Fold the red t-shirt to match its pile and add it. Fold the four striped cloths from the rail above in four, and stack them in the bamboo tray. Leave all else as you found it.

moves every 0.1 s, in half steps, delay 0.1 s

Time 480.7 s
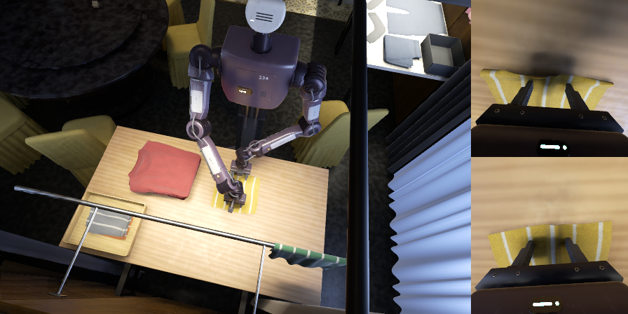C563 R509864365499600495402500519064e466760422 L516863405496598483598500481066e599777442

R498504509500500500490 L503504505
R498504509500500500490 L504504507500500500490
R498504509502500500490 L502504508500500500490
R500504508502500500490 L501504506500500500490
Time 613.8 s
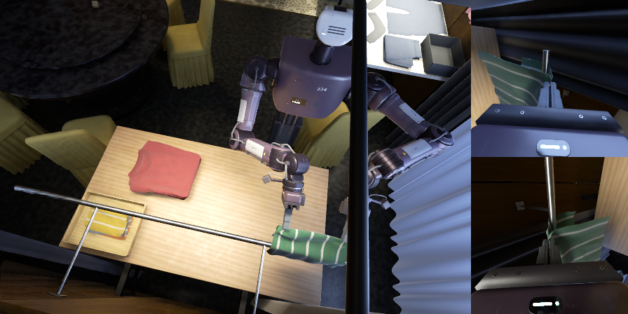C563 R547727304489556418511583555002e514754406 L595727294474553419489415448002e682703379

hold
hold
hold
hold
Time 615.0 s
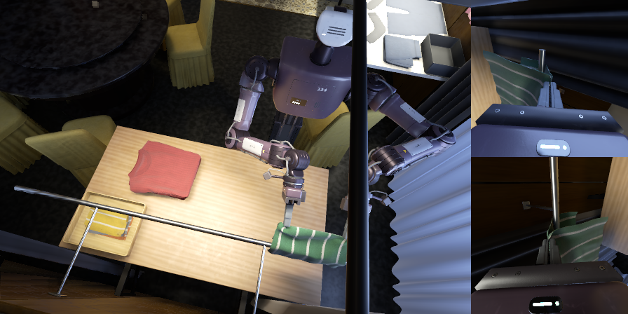C563 R547723306488548413510588547002e507753407 L595723296473545415491411456002e685703381

R505454534473498505500 L505454534475500507500
R504456532474498505500 L504456532476500505500
R506462540476500505500 L506462542478500504500e528494529
R508464551478500504500 L508464551478500504500
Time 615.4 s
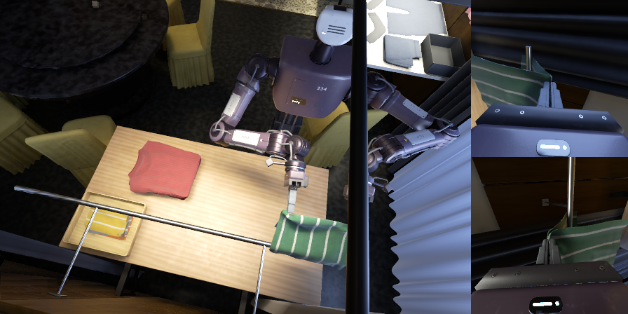C563 R549712314487528405506596528002e491744408 L597713304472527408495404473002e692704388

R510464559478500504500 L510464559480500504500
R510470559480500504500 L510468559482500503500
R500496553 L502492553
R493522546500500500500 L491520547500500500500
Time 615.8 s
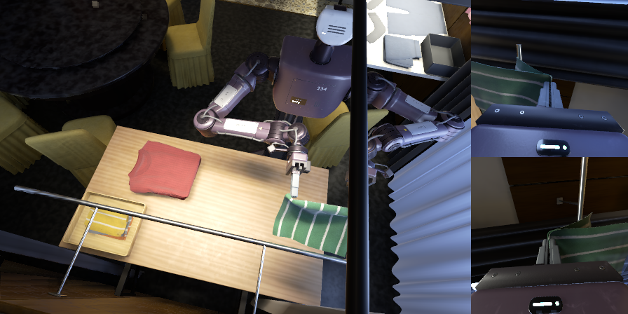C563 R551705326486512402502599511002e477724408 L600705316471512405498401488002e699704396

R488534541506500499500 L486532542504500499500
R485536538506500499500e480496520 L483534540504500499500
R482548532508500498500e476494525 L480546532507500497500
R478558525510500498500 L478558525509500496500
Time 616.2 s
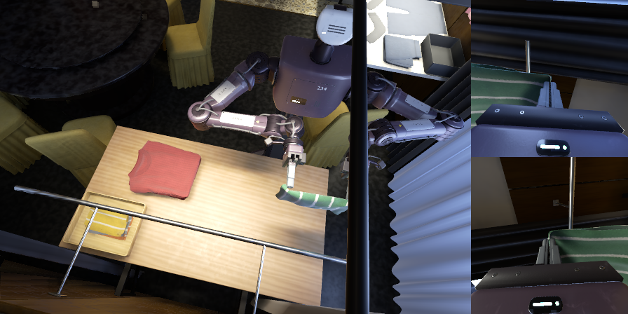C563 R549712335486514402503599514002e471720413 L598712325471513405498401487002e699705396

R478566521512500498500 L478564521512500498500
R479566518512500498500 L477566519512500498500
R479566518512500498500 L477564519512500498500
R479566518512500498500 L479564518512500498500
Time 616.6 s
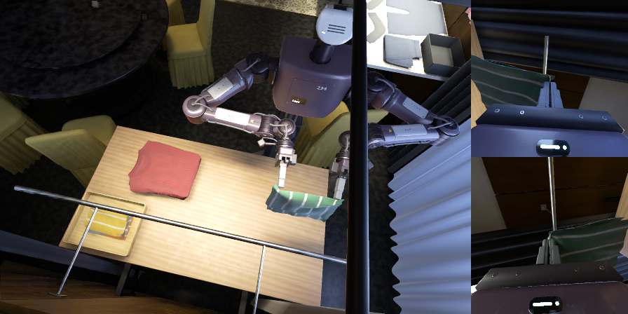C563 R544726339487522403505598522002e466720419 L593726329471522407496402478002e696708392

R482570514514500497500 L482568514514500497500
R484574511514500497500 L485570509514500497500
R485576509514500497500 L485574507514500497500
R487574507514500497500 L487574507514500497500
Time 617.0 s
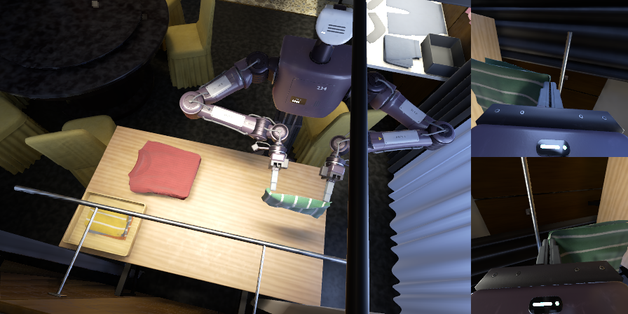C563 R540742342487532406507595531002e463720425 L589742332472532409494405468002e692710388

R487578509516500497500e495530517 L487576507514502497500
R485576509514500497500e498532519 L485576509514502497500e473498475
R486576511514500497500e500530518 L485574509514500497500e470510473
R488576511514500497500 L487574509513500495500e472522481
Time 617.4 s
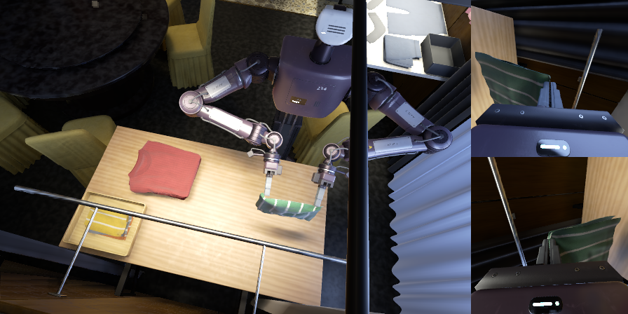C563 R537759343488542410509591542002e462724428 L585759333472542414492409459002e687709383

R487576509514500497500 L487576509514500497500e474526483
R488570511514500497500 L489570508514500497500e475526485
R494542509 L493542507e486518491
Le496508499
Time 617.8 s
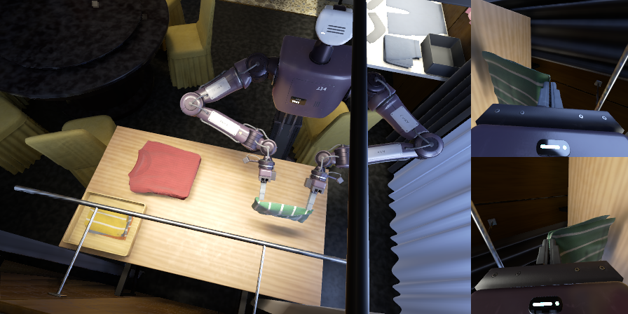C563 R534775344489552415511585551002e462729432 L582776334474552418489414449002e681714379

R503500504
hold
hold
hold
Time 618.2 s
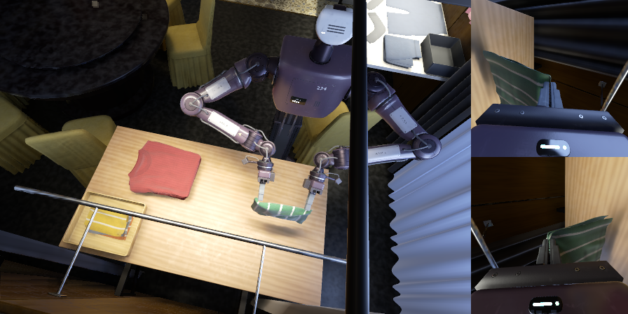C563 R534777344489553416511585552002e462729432 L582777334474552419489415449002e680715378

L502500500
R503500504 L504498499
hold
hold
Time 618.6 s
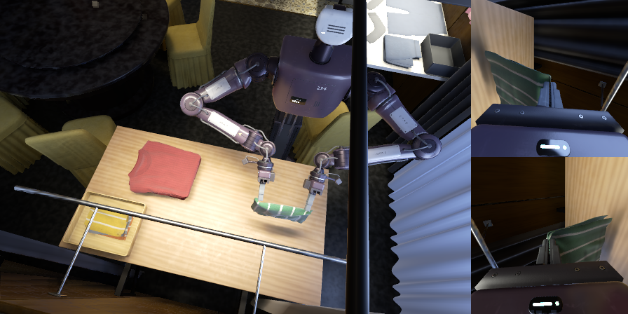C563 R534777344489553416511585552002e462729432 L582777334474552419489415449002e680715379

hold
hold
hold
hold
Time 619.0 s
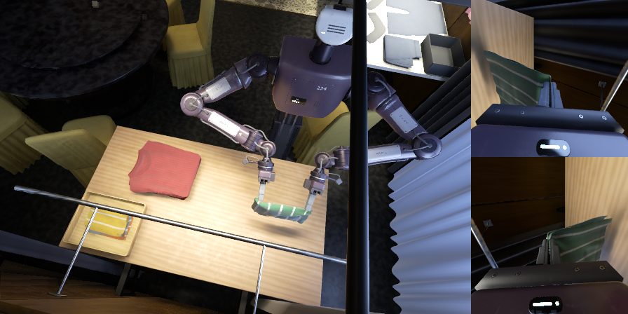C563 R534777344489553416511585552002e462729432 L582777334474552419489415449002e681715379

hold
hold
hold
hold
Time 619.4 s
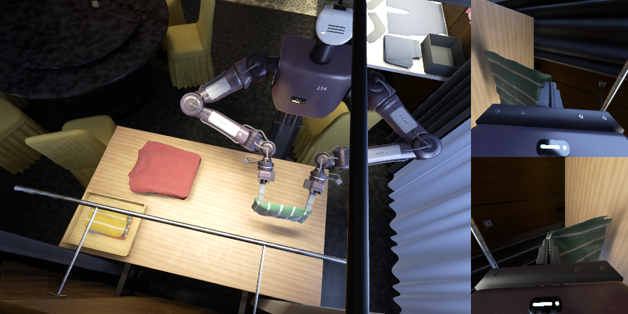C563 R534777344489553416511585552002e462729432 L582777334474552419489415449002e681715379

hold
R500528498502500500500 L500528498502500500500
R498556492504500499500 L499556494504500499500
R498564490504500499500 L498564490504500499500e470500479
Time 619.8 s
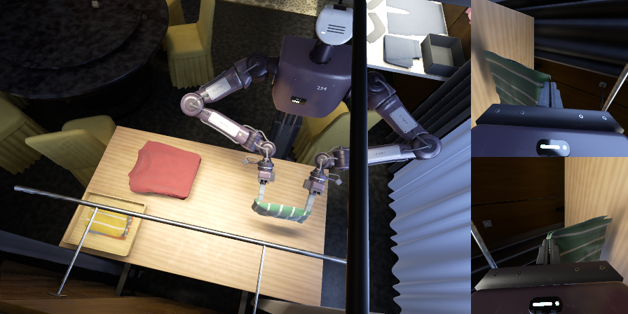C563 R534779344489553416511585552002e462729431 L582779334474553419489415448002e680714378

R498564492504500499500 L498564490506500499500e470504481
R499562494504500499500 L498562492e471514485
R499562494504500499500 L501562494504500499500e473520489
R499562494506500497500 L501562494504500499500e471520489
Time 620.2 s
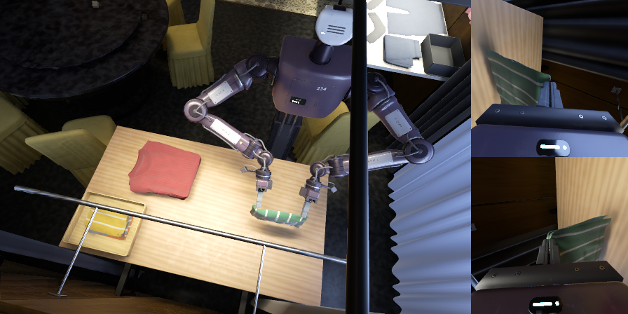C563 R533794341489556418511583555002e466732427 L582794331475556421489417445002e673715374

R499560494 L499562496504500499500e472524491
R500556502504500499500 L500556502506500499500e476524494
R502550510504500499500 L502550510e483522497
R503550516506500499500 L503548514504500499500e481522498
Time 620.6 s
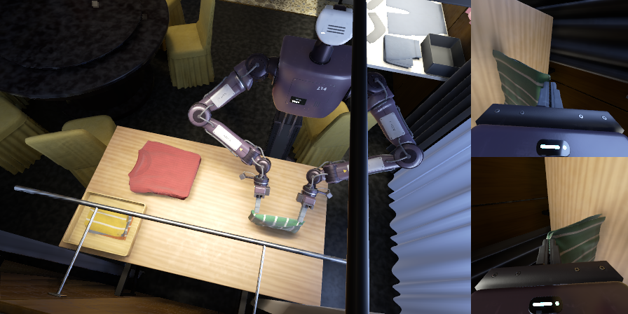C563 R533808339490559420513581558002e469737425 L581808329475559423488419442002e667720372

R503546518 L505548517506500499500
R505534527504498499500 L507534525
R509524537506498499500 L509524537504502499500e503520507
R508518539 L508518539504502499500e512522512
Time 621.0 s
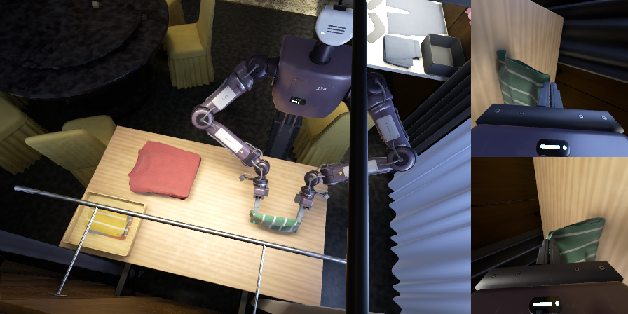C563 R534818343491562422513579561002e471740425 L582818333476562425488421439002e663724371

R510518541504500499500 L508518541504500499500e508520511
R510518541504500499500 L510518541504500499500e506520509
R508518539504500499500 L510518539504500499500e509524513
R508518539504500499500 L510518539504500499500e511526516
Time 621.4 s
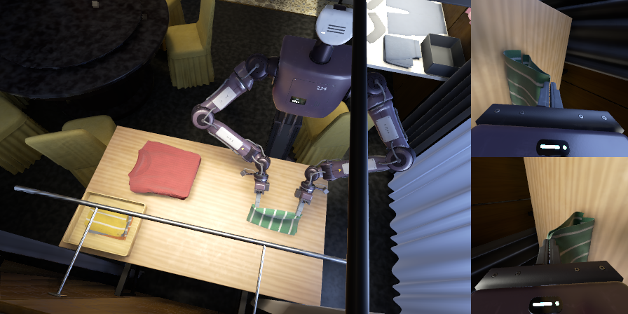C563 R536822352491564424513576563002e471741426 L584822342475564427487424437002e665728374

R510518541504500499500 L508520541504500499500e509528517
R511528545504500501500 L509528545504500499500e505534517
R510538549504502501500 L510536549504500499500e502542522
R510542549504502499500 L510542549e499548527
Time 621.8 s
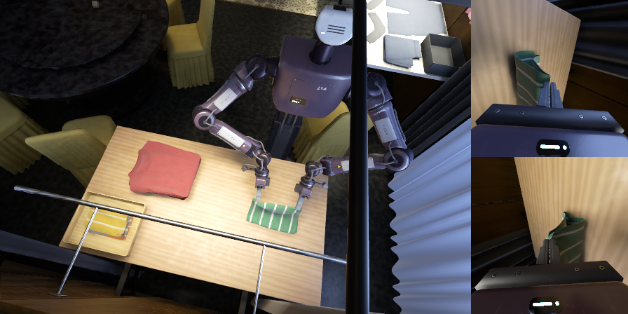C563 R537828361492567426513574566002e472743426 L586827350476567430486426434002e667735377

R512542551 L510542549502500500500e499548529
R510542551502500500500 L512542551504500499500e502546532
R510542551504500499500 L512542549e503546536
R512540549e517532523 L510542549502500500500e502548540
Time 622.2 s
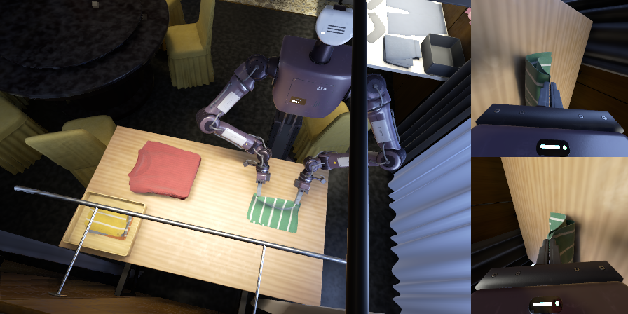C563 R540837371492569428514572567002e477748425 L588837361476569432486428432002e667745383

R510542549502500500500e516536529 L510542551e505546544
R510542551504500499500e516532528 L510540551502500500500e505544546
R512542549e516534531 L510542549504500499500e502536540
R510542549502500500500e518532529 L510542549
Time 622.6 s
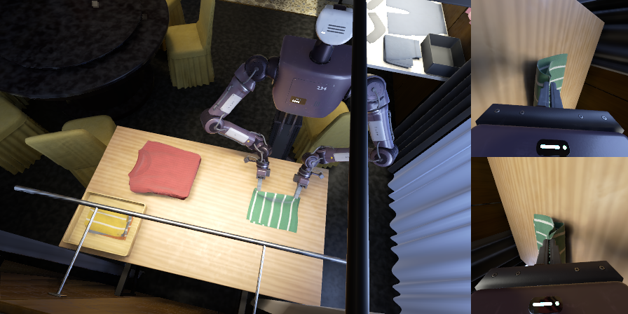C563 R542847382492571430515570569002e481756430 L590847372477570433486429431002e668755393

R510542549504500499500 L510542549502500500500
R510540549 L512542549504500499500e495528536
R511538547502500500500e519526535 L511538547504500499500e500526541
R507526535504500499500e511518535 L509526535
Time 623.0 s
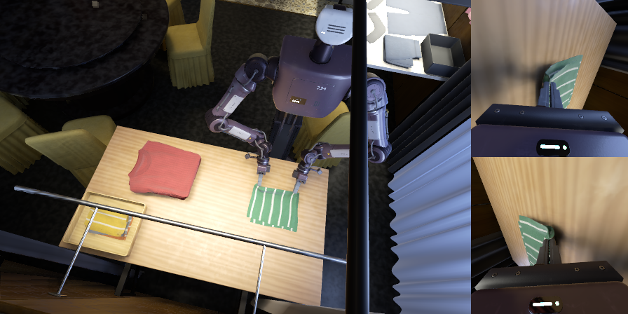C563 R544856393492572431515569571002e486762436 L592856382477572435485431429002e666762400

R504514522 L504512522502500500500
R503508514502500500500 L503508514
R502508512 L502508512504500499500
R502504508502500500500
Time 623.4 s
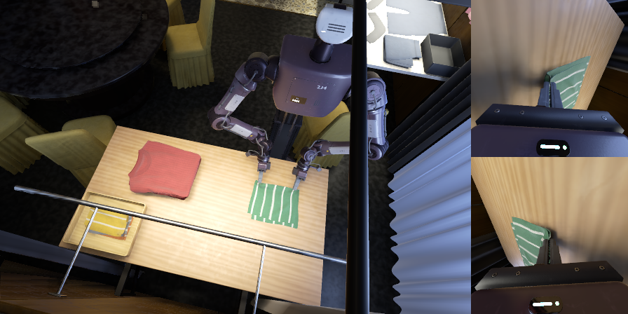C563 R545861398493574433515567572002e488765441 L594861388477573436485432428002e665765404

hold
hold
hold
L500500502
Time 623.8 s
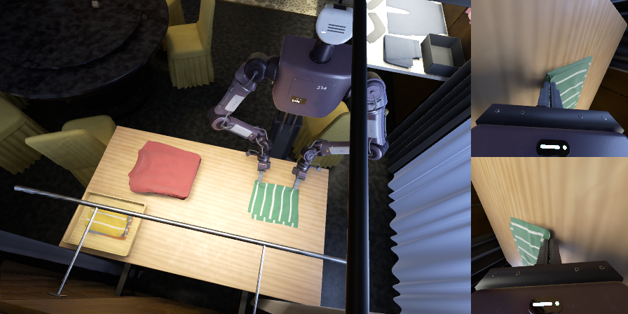C563 R546862399493574433516567573002e488765441 L594861389477574437485433427002e666765405

R500498502500500500507 L500498502498500500507
R500496502 L500496502
R500494502500500500516 L500494502500500500516
R501492504 L501492504
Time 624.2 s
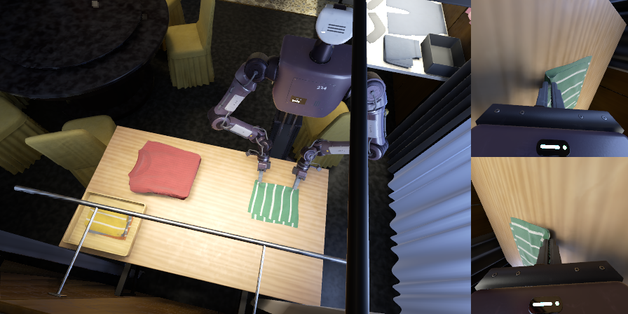C563 R546861399493574433516567573006e488765441 L594861389477574436485433428013e665765405

R501492506500500500509 L501494506500500500504
R501494506 L501494506
R502494510 L502494510
R504494522 L504494522502500500500
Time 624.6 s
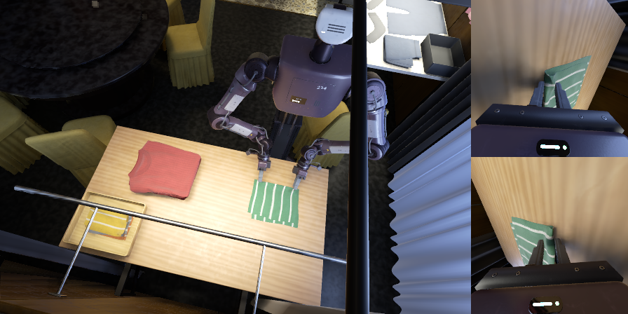C563 R546860400493574434516567573022e487765441 L594860390477574437485433427022e666764405

R507494533504500499506 L507494535504500499506
R510490539508500498500 L510490539506500499500
R508482539508500498508 L510482539509500496508
R507468533510500498500 L507468533511500496500
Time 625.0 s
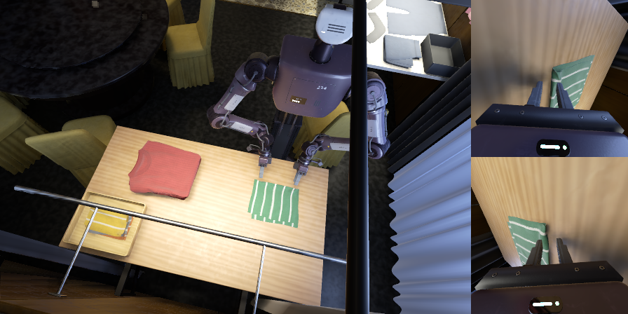C563 R547858407494577437516564575035e487765443 L596858397478577440484436425035e667764406

R505454526512500498510 L503454524512500498510
R502442512514500497500 L502442512512500498500
R501444504512500498500 L501444504512500498500
R500468500 L500468500
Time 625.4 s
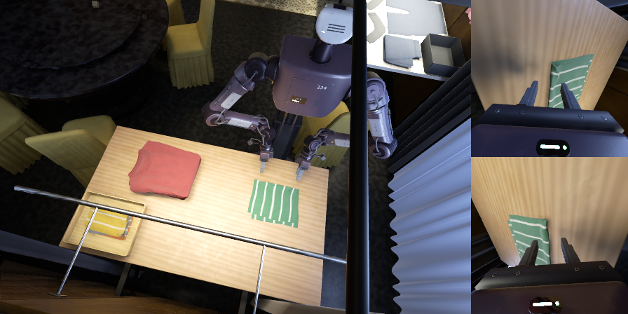C563 R548847411495583444517556581046e481761443 L597847401480583447483444419046e673760404

L500490502
R500498502
hold
hold
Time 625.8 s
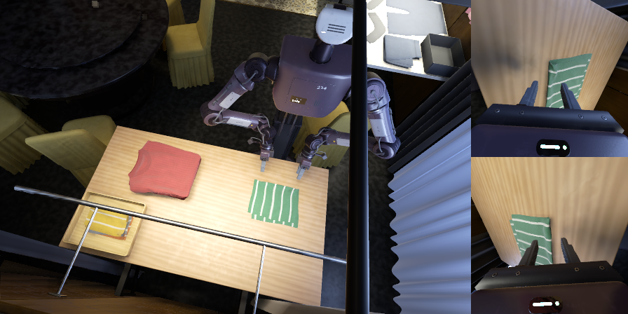C563 R548844411495584445517555582046e479760443 L597844401480584449482446418046e675758403

R503502485505490505500 L496502499505490507503
R504504469508480511504 L491502498511480514504
R501502463509478513500 L492502500514478518500
R503502465511478512506 L489502498514478518506
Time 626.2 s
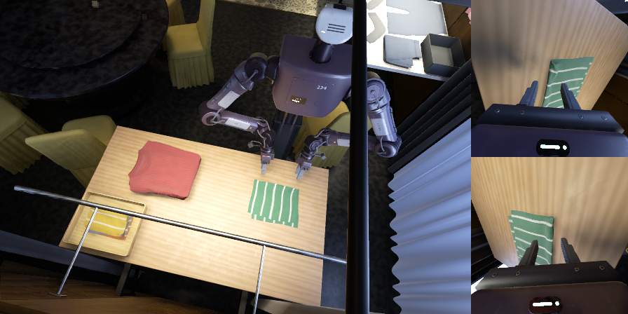C563 R549845407496585448506552585046e477758442 L595845401479585451494449414046e677758405

R504502467511478512500 L489502498513478516500
R502502469508478511500 L492502500511478516500
R502502467508478511500 L490504500513478516500
R503502465510476510503 L489504498513480514503
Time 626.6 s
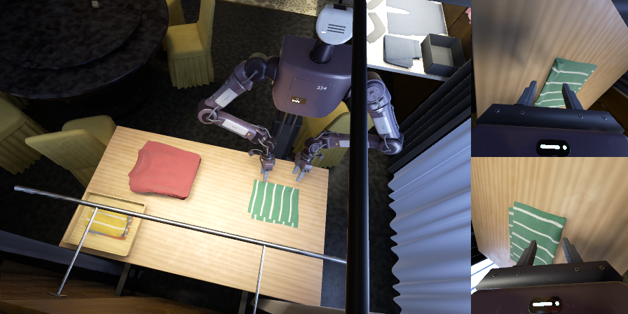C563 R549846399496589454487545588052e475756443 L593846400476587456516459410052e681757408

R506502466510476510500 L489502498512480512500
R504504469510476510500 L487502498512478512500
R504504469510476508500 L487504496512478512500
R506504468510478508504 L487504496514478511504
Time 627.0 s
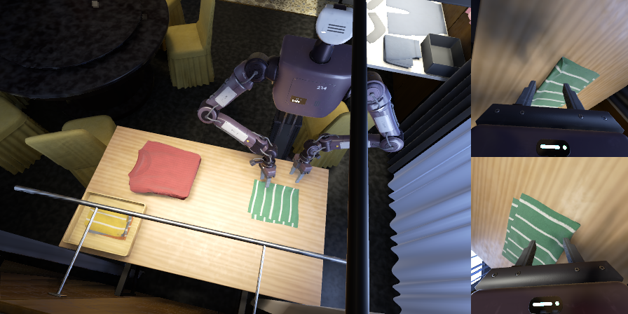C563 R550847390497592460467537587055e476757444 L590847399475589461534470411055e682757411

R506504468510478508500 L487504496514478509500
R506504468510476508500 L487504496512478508500
R506504468510476508500 L487504496512476508500
R508504470508476509504 L485506497514476508504
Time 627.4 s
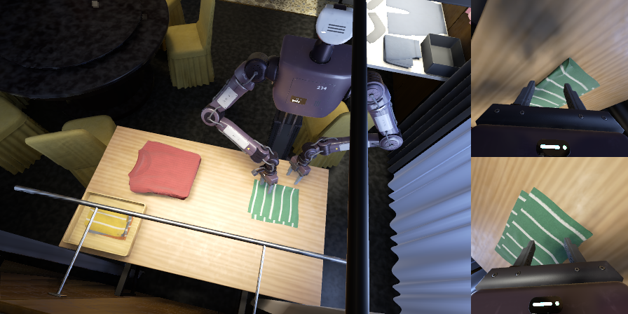C563 R551848383497594466450528582059e481761443 L587848398475590465551482416059e682759415

R508506470507476507500 L485506497513478506500
R508506468509476506500 L485506495511478506500e486516511
R508506470509476506500 L484506493511476504500
R510506469509476506504 L483506495511476502504
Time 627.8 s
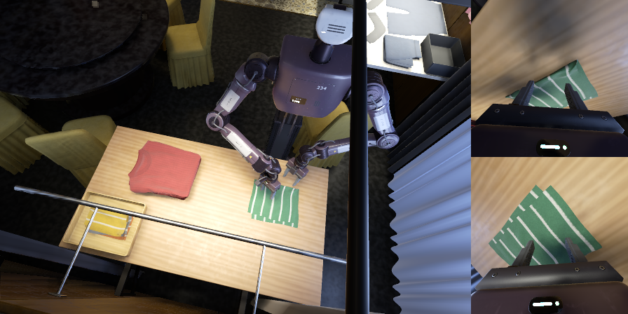C563 R553850375498596473434519573063e487764437 L584850396477593470567493426063e680762418

R510506469509476506500 L483506495511478502500
R511506471509476504500 L480506494511478502500
R511506471507476505500 L480508494510476500500
R513506471507474505503 L480508494510476500504
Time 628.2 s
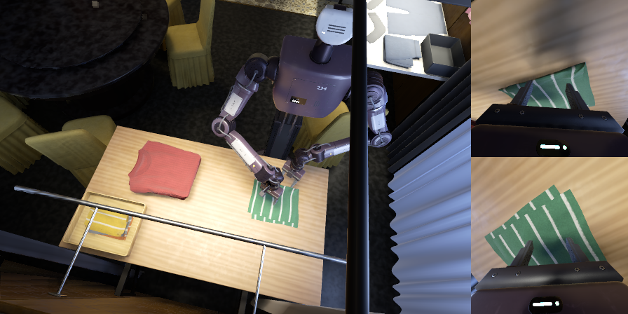C563 R555851368498598479421511560067e494764430 L580851394481595474579499439067e675767423

R513508471509474504500 L480508492510476498500
R511508471509476504500 L480508492508474498500
R513506471509476502500 L480508494507474497500
R513506473509476502504 L480508492507476497503
